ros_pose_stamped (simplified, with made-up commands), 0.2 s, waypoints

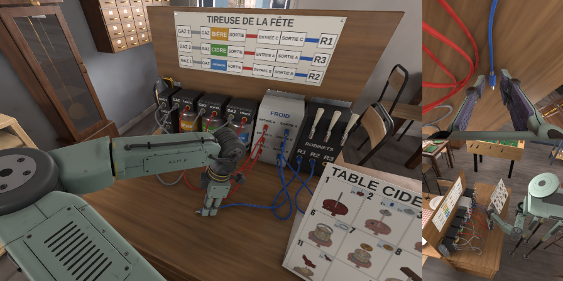R 530 162 39, -11 16 -98, -85 -52 1, 30. Base. Camera 235 33 564, 72 30 -63, 38 -92 0
pose: {position: {x: 0.5300, y: 0.1623, z: 0.0387}, orientation: {x: -0.867, y: 0.488, z: 0.088, w: 0.045}}
gripper: {position: 0.0300}
base: {forward: 0.0000, left: 0.0000, turn_left: 0.000}

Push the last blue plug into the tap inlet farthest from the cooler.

pose: {position: {x: 0.5297, y: 0.1628, z: 0.0577}, orientation: {x: -0.867, y: 0.488, z: 0.089, w: 0.044}}
